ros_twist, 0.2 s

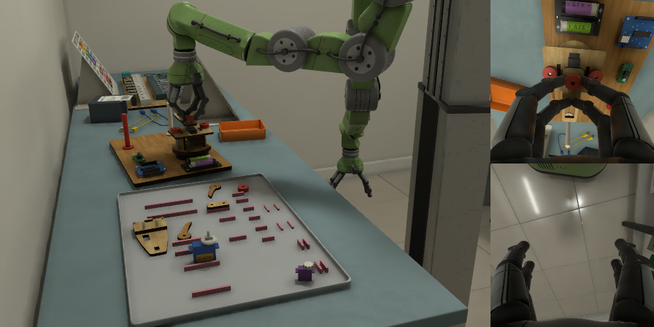R 71 -458 519, 0 0 -100, 99 13 0, 126, tips 18 -74 147, 18 74 147, -18 74 147, -18 -74 147. L 576 -40 949, 5 -8 -100, 87 50 0, 19, tips 18 18 147, 18 -17 146, -18 -7 143, -18 6 143. Base. Camera 313 1284 1314, 8 -93 -36, -100 -7 -3

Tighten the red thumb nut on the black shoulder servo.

right_twist: {linear: {x: 0.000, y: 0.000, z: 0.000}, angular: {x: 0.00, y: 0.00, z: 0.00}}
right_gripper: {position: 0.126}
right_thumb: {thumb_x: 0.000, thumb_y: 0.000, thumb_z: 0.000}
right_index: {index_x: 0.000, index_y: 0.000, index_z: 0.000}
right_middle: {middle_x: 0.000, middle_y: 0.000, middle_z: 0.000}
right_ring: {ring_x: 0.000, ring_y: 0.000, ring_z: 0.000}
left_twist: {linear: {x: -0.032, y: -0.005, z: -0.001}, angular: {x: -0.03, y: 0.05, z: -2.06}}
left_gripper: {position: 0.004}
left_thumb: {thumb_x: 0.000, thumb_y: 0.000, thumb_z: 0.000}
left_index: {index_x: 0.000, index_y: 0.000, index_z: 0.000}
left_middle: {middle_x: 0.000, middle_y: 0.000, middle_z: 0.000}
left_ring: {ring_x: 0.000, ring_y: 0.000, ring_z: 0.000}
cmd_vel: {linear: {x: 0.000, y: 0.000}, angular: {z: 0.00}}
